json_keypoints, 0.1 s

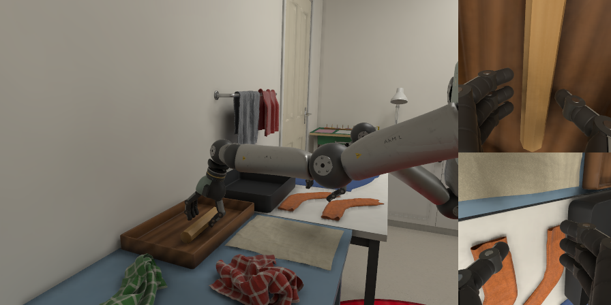R 468 -213 113, 53 0 -85, 85 0 53, 61, tips 0 -40 145, 23 38 147, 0 38 147, -23 38 147. L 788 39 49, 32 1 -95, -95 -7 -32, 49, tips 0 34 145, 23 -33 147, 0 -33 147, -23 -33 146. Camera 283 869 448, 43 -88 -19, -90 -44 0
{"right": {"points": [404.2, -213.7, 215.0, 433.4, -213.2, 91.8, 501.8, -213.3, 134.4], "thumb": [0.0, -40.4, 145.2], "index": [23.0, 37.9, 146.8], "middle": [0.0, 37.9, 146.8], "ring": [-23.0, 37.9, 146.8]}, "left": {"points": [750.0, 38.4, 162.3, 755.6, 36.9, 37.6, 820.7, 41.9, 59.5], "thumb": [0.0, 33.8, 144.7], "index": [23.0, -32.8, 146.5], "middle": [0.0, -32.8, 146.5], "ring": [-23.0, -32.9, 146.4]}}

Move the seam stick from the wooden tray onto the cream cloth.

{"right": {"points": [404.2, -213.7, 214.9, 433.4, -213.2, 91.8, 501.8, -213.2, 134.3], "thumb": [0.0, -40.1, 145.2], "index": [23.0, 38.3, 146.8], "middle": [0.0, 38.3, 146.8], "ring": [-23.0, 38.3, 146.8]}, "left": {"points": [752.4, 38.6, 151.3, 757.9, 37.0, 26.5, 823.7, 42.0, 48.8], "thumb": [0.0, 34.4, 144.7], "index": [23.0, -33.1, 146.4], "middle": [0.0, -33.1, 146.5], "ring": [-23.0, -33.2, 146.3]}}
